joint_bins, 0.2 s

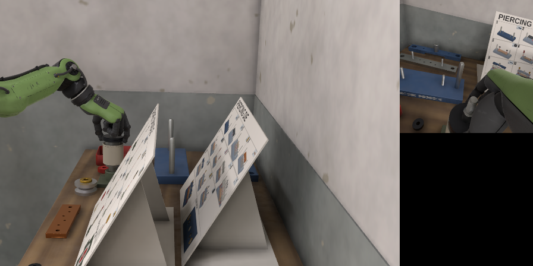R joints -4 31 106 -72 83, 479 -379 131, 32 15 -94, 42 -91 0, 34, tips 17 13 125, 15 78 126, 6 45 63, -10 43 56. Torso joints 885. Base. Camera -558 -1368 518, 80 54 -25, 57 -82 3

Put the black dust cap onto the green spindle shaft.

128 128 128 128 128 96 129 123 128 128 133 128 128 128 128 128 128 128 128 128 128 128
